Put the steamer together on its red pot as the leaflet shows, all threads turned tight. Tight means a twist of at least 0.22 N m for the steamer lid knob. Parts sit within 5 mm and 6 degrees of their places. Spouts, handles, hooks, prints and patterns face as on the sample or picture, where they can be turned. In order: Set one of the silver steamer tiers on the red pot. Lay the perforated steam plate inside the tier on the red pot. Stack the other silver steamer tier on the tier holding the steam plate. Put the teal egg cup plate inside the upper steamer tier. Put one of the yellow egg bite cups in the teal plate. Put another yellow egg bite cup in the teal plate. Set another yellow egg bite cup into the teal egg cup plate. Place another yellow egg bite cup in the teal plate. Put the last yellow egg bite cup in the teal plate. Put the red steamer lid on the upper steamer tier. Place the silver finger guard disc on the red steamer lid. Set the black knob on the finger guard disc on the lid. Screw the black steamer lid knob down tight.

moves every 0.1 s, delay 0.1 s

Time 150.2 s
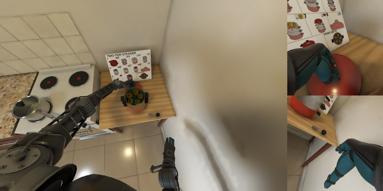C563 R545690244520598509523486596096t515488623i521606624m504606625r487607622e543630126 L479710378555583486475500403008t517469607i518436608m506457574r490460566e423623290 E525563

Lt500495500i500506500
Lr500500499
Li501506499
Lt500501499i501506499
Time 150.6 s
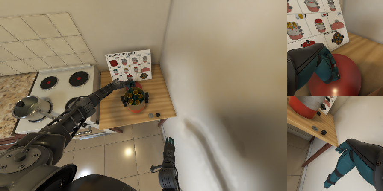C563 R545690244520598509523486596096t515488623i521606624m504606625r487607622e543630126 L479710378554583486475500403002t517466607i518441609m506457574r490460566e422623290 E525563

Lt500503499i501506499
Li500505500
Lt500499499i500501499
Lt501491497i501506496m500500498r500500498
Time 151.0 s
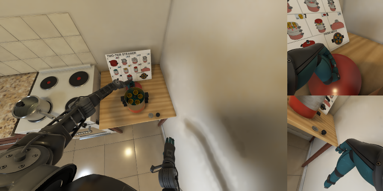C563 R545690244520598509523486596096t515488623i521606624m504606625r487607622e543630126 L479710378554583486475500403001t517468606i519447608m506457574r490460566e422623290 E525563

Lt500496501i500502500m500499500r500500501
Lt500499500i500501500r500500501
Lt501492496i502508495m500500499r500500499
Lt502484490i503515489m500500497r500500497
Lt503481488i504517486
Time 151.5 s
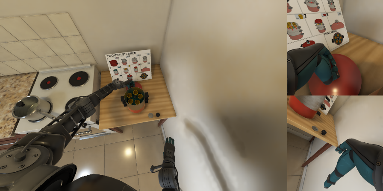C563 R545690244520598509523486596096t515488623i521606624m504606625r487607622e543630126 L479710378554583486475500403000t517464606i519448607m506456573r490460565e422623290 E525563

Lm500500497r500500497
Lt503480488i504519486m500500497r500500497
Lm500500497
Lt503480487m500500497r500500497
hold
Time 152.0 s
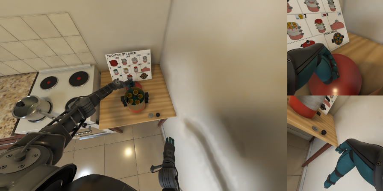C563 R545690244520598509523486596096t515488623i521606624m504606625r487607622e543630126 L479710378554583486475500403000t518464606i519448608m506456568r490460561e422623290 E525563

R500496500e500495500 L500496500m500500497r500499497e501495501
R500488500e500488500 L500488500e501487501
R500479500e500480500 L500479501i505519484m500500497r500499498e498480500
R500474500e500478499 L500472501e493476500
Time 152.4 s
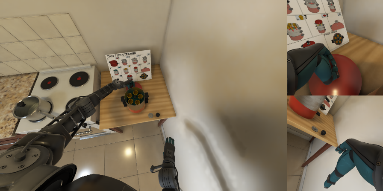C563 R545689244520598509523486596096t515488623i521606624m504606625r487607622e543629126 L479710378554583486475500403000t517464606i519448608m507456565r490459557e422621291 E525563

R500474500e500477499 L499471501e491475500
R500476500e500478500 L499473501i505519484m500499499r500498499e494476500
R500479500e500479500 L501478500e499478500
R500479500e500479500 L501479500e500479500
